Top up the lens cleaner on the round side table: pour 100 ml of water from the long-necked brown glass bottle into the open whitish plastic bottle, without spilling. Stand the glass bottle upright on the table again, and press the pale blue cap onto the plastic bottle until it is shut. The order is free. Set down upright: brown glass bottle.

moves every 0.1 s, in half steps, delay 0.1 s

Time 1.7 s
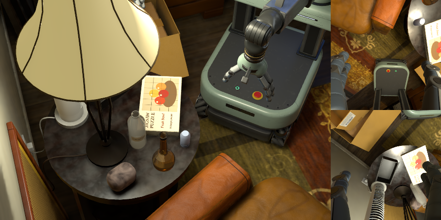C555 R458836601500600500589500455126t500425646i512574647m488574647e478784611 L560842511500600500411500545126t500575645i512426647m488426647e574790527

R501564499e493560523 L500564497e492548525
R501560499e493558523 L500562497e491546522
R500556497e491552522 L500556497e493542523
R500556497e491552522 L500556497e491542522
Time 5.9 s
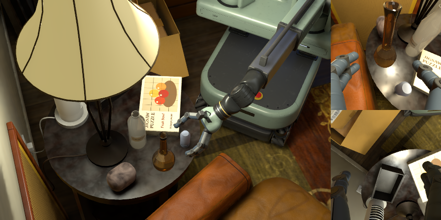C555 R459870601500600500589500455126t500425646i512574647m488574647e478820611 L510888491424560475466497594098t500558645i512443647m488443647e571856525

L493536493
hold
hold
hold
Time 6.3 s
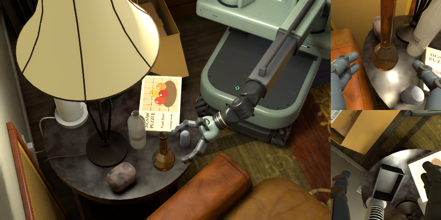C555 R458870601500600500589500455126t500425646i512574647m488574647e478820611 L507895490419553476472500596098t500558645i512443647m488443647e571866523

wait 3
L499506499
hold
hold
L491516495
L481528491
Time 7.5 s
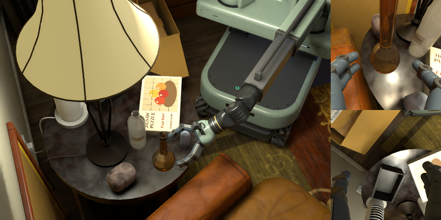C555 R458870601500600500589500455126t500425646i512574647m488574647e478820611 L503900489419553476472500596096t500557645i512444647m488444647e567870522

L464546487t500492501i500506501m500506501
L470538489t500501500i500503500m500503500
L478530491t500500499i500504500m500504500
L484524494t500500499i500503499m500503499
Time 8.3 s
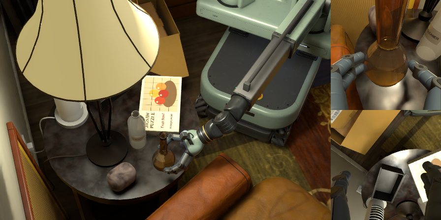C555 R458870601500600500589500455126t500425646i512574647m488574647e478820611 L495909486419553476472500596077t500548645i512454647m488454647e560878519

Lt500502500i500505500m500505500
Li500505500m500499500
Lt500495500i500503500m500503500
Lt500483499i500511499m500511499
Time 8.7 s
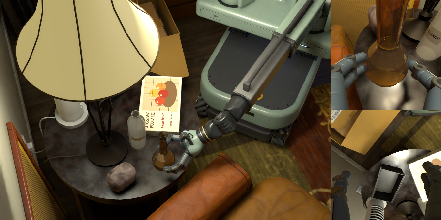C555 R458870601500600500589500455126t500425646i512574647m488574647e478820611 L495909486419553476472500596074t500549645i512458647m488457647e560878519

Lt500473496i500518497m500519497
Lt500472496i500521497m500521497
L501500496t500471495i500523496m500523497
L501486496497500500500i500523496
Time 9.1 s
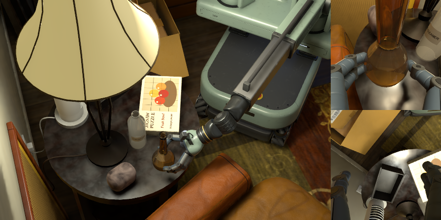C555 R458870601500600500589500455126t500425646i512574647m488574647e478820611 L494909486419553476472500596069t500545645i512459647m488458646e559878519

L501470493493500496500
L500450492484498491500
L498436490476498484500
L499436489468496479500
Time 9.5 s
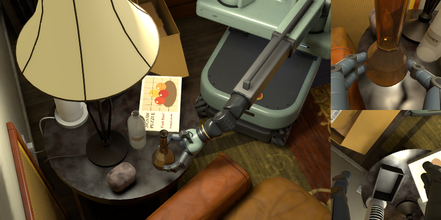C555 R458870601500600500589500455126t500425646i512574647m488574647e478820611 L494906485420554474472504596069t500545645i512460647m488459647e559875519

L499444486463496475500
L499456486459496474500
L499466486457496473500
L496472486456496471500
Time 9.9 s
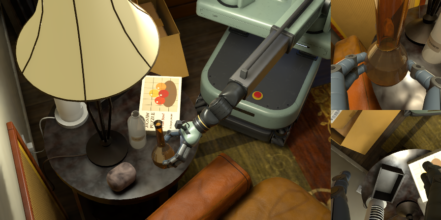C555 R458870601500600500589500455126t500425646i512574647m488574647e478820611 L494897483427558463472524593069t500545645i512460647m488459647e555865523

L498474485456496471500
L496476486456496471500
L498478487456496471500
L498478487457496473500
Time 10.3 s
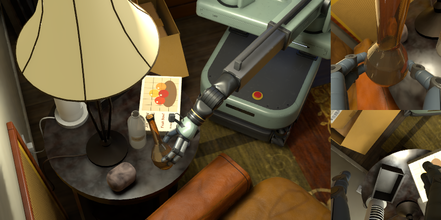C555 R458870601500600500589500455126t500425646i512574647m488574647e478820611 L494893481437558448476549584069t500545645i512460647m488459647e550862529

L497476489457496473500
L497476492459498474500
L496476496462498474500
L497476500465500477500
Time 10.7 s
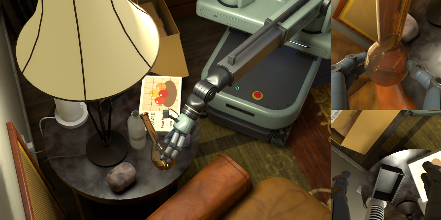C555 R458870601500600500589500455126t500425646i512574647m488574647e478820611 L494889479447553434483570569069t500546645i512460647m488459647e544861535

L496478502468500479500
L497480503472500480500
L497484503476500484500
L497490503485500490500
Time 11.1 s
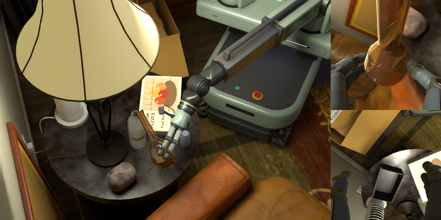C555 R458870601500600500589500455126t500425646i512574647m488574647e478820611 L493886479453546425493583555069t500546646i512461647m488460647e541861540

L499494501
hold
hold
hold
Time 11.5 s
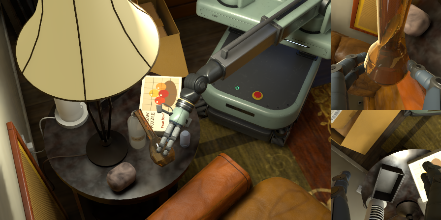C555 R458870601500600500589500455126t500425646i512574647m488574647e478820611 L493884480455543422497587549069t500546646i512461647m488460647e539862542

hold
hold
L503502497
hold
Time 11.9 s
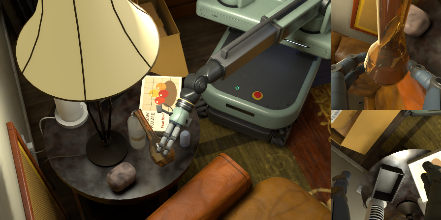C555 R458870601500600500589500455126t500425646i512574647m488574647e478820611 L493884480455543422497587549069t500546646i512461647m488460647e539861542

hold
L504492496493500496500
L505484494484502488500
L508470491475502483500
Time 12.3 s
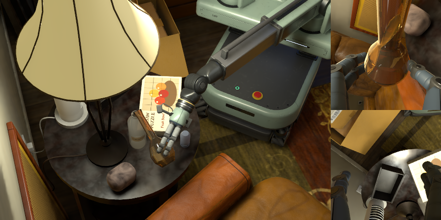C555 R458870601500600500589500455126t500425646i512574647m488574647e478820611 L493884479455543421497587549069t500546646i512461647m488460647e540862542

L509462490470502479500
L508460491470500479500
L507462493473500482500
L504468496478500486500
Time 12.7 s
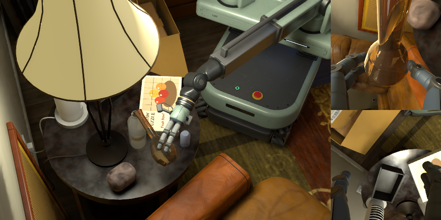C555 R458870601500600500589500455126t500425646i512574647m488574647e478820611 L494879478459535416507593536069t500546646i512461647m488460647e539861543

L503476497482500490500
L501484499488500492500
L500490497
L500494497497500497500
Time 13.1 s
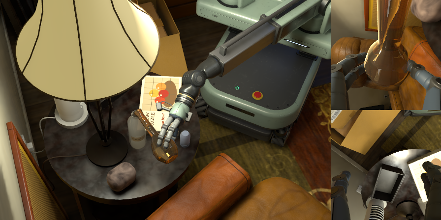C555 R458870601500600500589500455126t500425646i512574647m488574647e478820611 L495874477461529413513596526069t500546646i512461647m488460647e538860545

L501496499499500499500
L501498499
hold
hold
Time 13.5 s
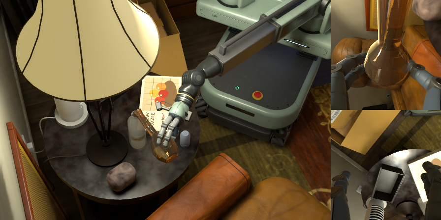C555 R458870601500600500589500455126t500425646i512574647m488574647e478820611 L495873477461528412515596524069t500546646i512461647m488460647e538860545

hold
hold
hold
hold
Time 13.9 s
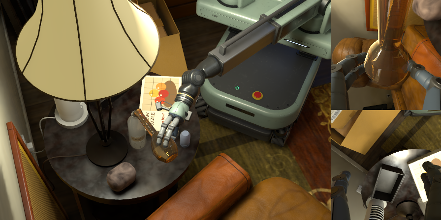C555 R458870601500600500589500455126t500425646i512574647m488574647e478820611 L495873477461528412515596524069t500546646i512461647m488460647e538860545

L501500499500500500500
L501498499499500499500
L500496500
L500496500499500499500
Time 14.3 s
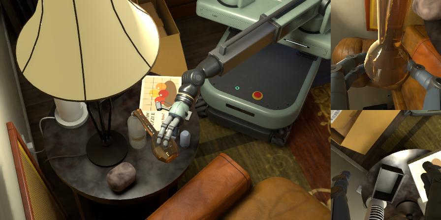C555 R458870601500600500589500455126t500425646i512574647m488574647e478820611 L495873477462528412515596524069t500546646i512461647m488460647e538860545

L500496500497500500500
L501496499496500499500
hold
L501496499
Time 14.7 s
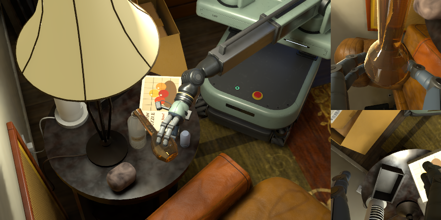C555 R458870601500600500589500455126t500425646i512574647m488574647e478820611 L494872477462527412516596522069t500546646i512461647m488460647e538860545

L501496499499500499500
L501496499499500499500
L501496499497500497500
hold
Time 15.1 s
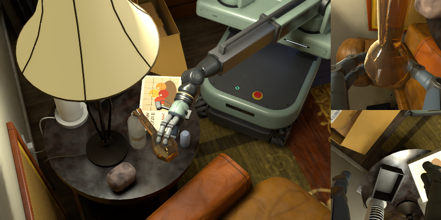C555 R458870601500600500589500455126t500425646i512574647m488574647e478820611 L495871477462526411517596521069t500546646i512461647m488460647e538860545

hold
hold
hold
hold
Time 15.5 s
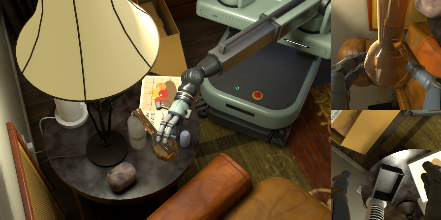C555 R458870601500600500589500455126t500425646i512574647m488574647e478820611 L494871477462525411518596519069t500546646i512461647m488460647e537860546

hold
hold
hold
hold
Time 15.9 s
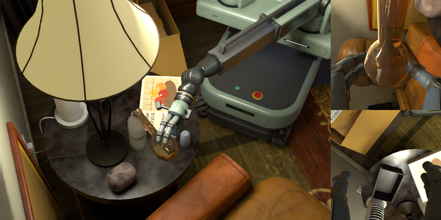C555 R458870601500600500589500455126t500425646i512574647m488574647e478820611 L495871477462525411518596519069t500546646i512461647m488460647e537860546

hold
hold
hold
hold
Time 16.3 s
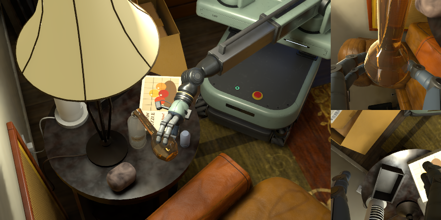C555 R458870601500600500589500455126t500425646i512574647m488574647e478820611 L495871477462525411518596519069t500546646i512461647m488460647e537860546

hold
hold
hold
hold
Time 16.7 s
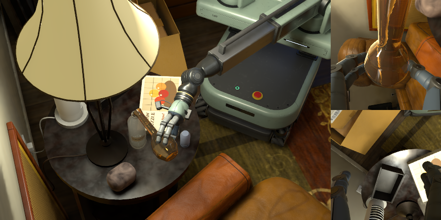C555 R458870601500600500589500455126t500425646i512574647m488574647e478820611 L495871477462525411518596519069t500546646i512461647m488460647e537860546

hold
hold
hold
hold
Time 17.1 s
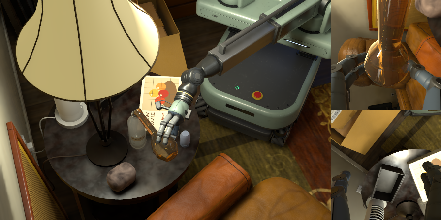C555 R458870601500600500589500455126t500425646i512574647m488574647e478820611 L495871477462525411518596519069t500546646i512461647m488460647e537860546

hold
hold
hold
hold
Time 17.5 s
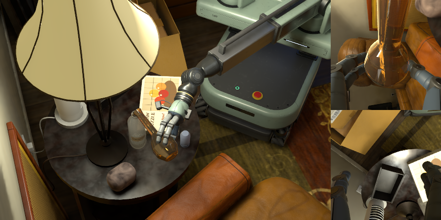C555 R458870601500600500589500455126t500425646i512574647m488574647e478820611 L495871477462525411518596519069t500546646i512461647m488460647e537860546

hold
hold
hold
hold
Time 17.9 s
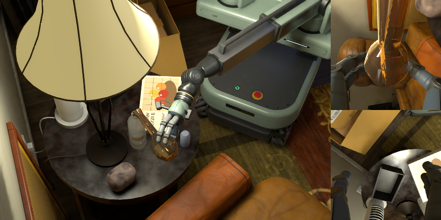C555 R458870601500600500589500455126t500425646i512574647m488574647e478820611 L495871477462525411518596519069t500546646i512461647m488460647e537860546

hold
hold
hold
hold
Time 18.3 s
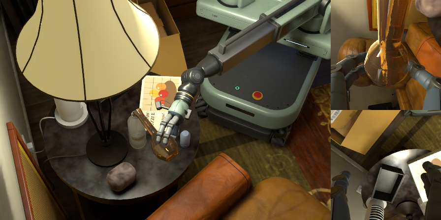C555 R458870601500600500589500455126t500425646i512574647m488574647e478820611 L495871477462525411518596519069t500546646i512461647m488460647e537860546

hold
hold
hold
hold
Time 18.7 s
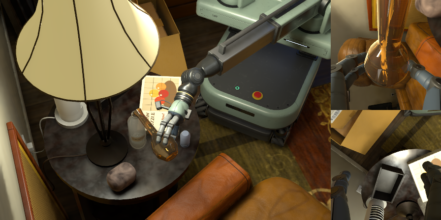C555 R458870601500600500589500455126t500425646i512574647m488574647e478820611 L495871477462525411518596519069t500546646i512461647m488460647e537860546

hold
hold
hold
hold
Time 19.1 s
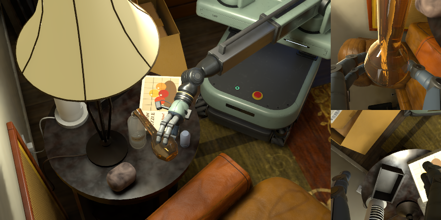C555 R458870601500600500589500455126t500425646i512574647m488574647e478820611 L495871477462525411518596519069t500546646i512461647m488460647e537860546

hold
hold
hold
hold
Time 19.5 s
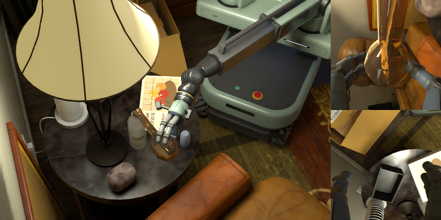C555 R458870601500600500589500455126t500425646i512574647m488574647e478820611 L495871477462525411518596519069t500546646i512461647m488460647e537860546

hold
hold
hold
hold
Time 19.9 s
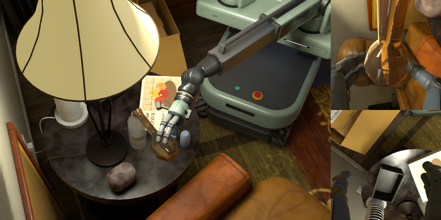C555 R458870601500600500589500455126t500425646i512574647m488574647e478820611 L495871477462525411518596519069t500546646i512461647m488460647e537860546

L500510500507500504500
L500522500515500510500
L499536501525500517500
L499548501533500524500
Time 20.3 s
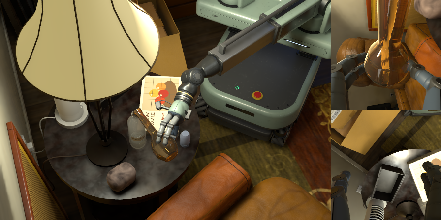C555 R458870601500600500589500455126t500425646i512574647m488574647e478820611 L494872478462527411517596522069t500546646i512461647m488460647e538860545

L499552501537500528500
L499550501541500529500
L499544501543500530500
L499536501543500530500
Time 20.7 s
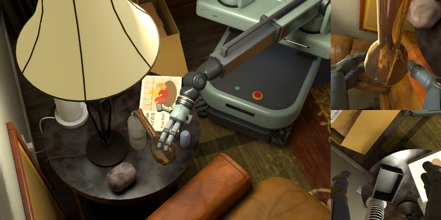C555 R458870601500600500589500455126t500425646i512574647m488574647e478820611 L494880478458537417504592539069t500546646i512461647m488460647e539861543

L500532500543500530500
L500528500541500529500
L501526501541500529500
L503526503544500529500
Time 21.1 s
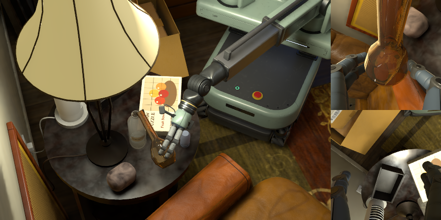C555 R458870601500600500589500455126t500425646i512574647m488574647e478820611 L493885479451547427490581558069t500546646i512461647m488460647e542860538

L503526505544502529500
L503528508544504529500
L505528510543504527500
L506528511543504527500
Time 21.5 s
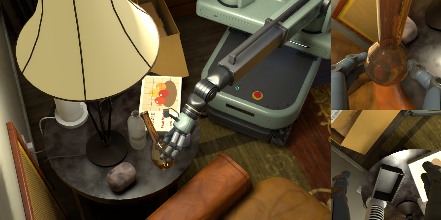C555 R458870601500600500589500455126t500425646i512574647m488574647e478820611 L494889480443555439480563575069t500546646i512461647m488460647e546860533

L506528511541504529500
L508528509543504530500
L505528510543504530500
L506530508544504529500
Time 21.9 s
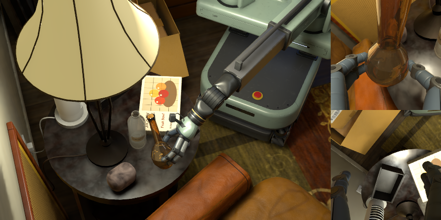C555 R458870601500600500589500455126t500425646i512574647m488574647e478820611 L494894482434558453474541587069t500546646i512461647m488460647e552862528

L505534510543504527500
L508538509538504526500
L505546510534504522500
L505554510528504520500
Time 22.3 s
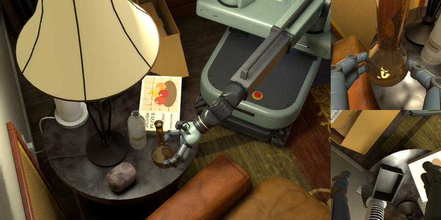C555 R458870601500600500589500455126t500425646i512574647m488574647e478820611 L494898484424556467471516594069t500546646i512461647m488460647e557867522

L503554505521502513500
L504548504513500509500
L503538503
L503526500503500503500
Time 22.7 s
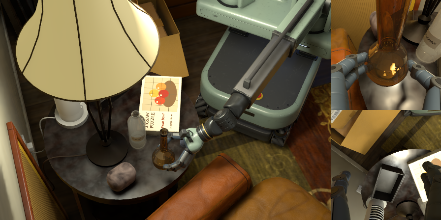C555 R458870601500600500589500455126t500425646i512574647m488574647e478820611 L495906486419554475472502596069t500546646i512461647m488460647e559875519

hold
L501508499
hold
hold
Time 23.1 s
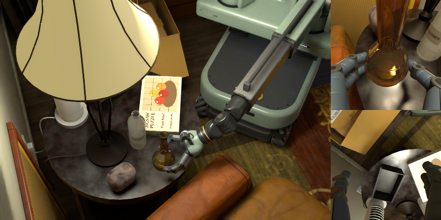C555 R458870601500600500589500455126t500425646i512574647m488574647e478820611 L495909486419553476472500596069t500546646i512461647m488460647e560878519

hold
hold
hold
hold
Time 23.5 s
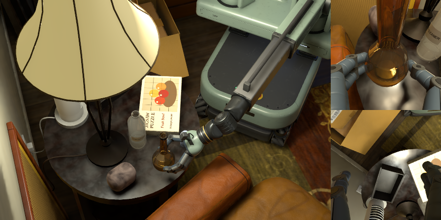C555 R458870601500600500589500455126t500425646i512574647m488574647e478820611 L495909486419553476472501596069t500546646i512461647m488460647e560878519

hold
hold
hold
hold
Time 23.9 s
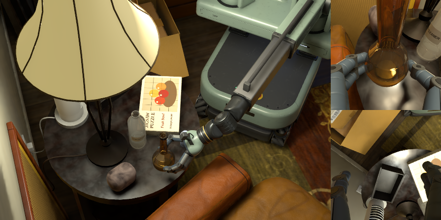C555 R458870601500600500589500455126t500425646i512574647m488574647e478820611 L495909486419553476472501596069t500546646i512461647m488460647e560878519

hold
hold
hold
hold
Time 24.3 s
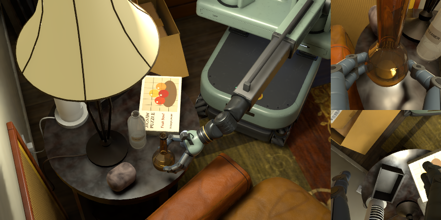C555 R458870601500600500589500455126t500425646i512574647m488574647e478820611 L495909486419553476472501596069t500546646i512461647m488460647e560878519

hold
hold
hold
hold
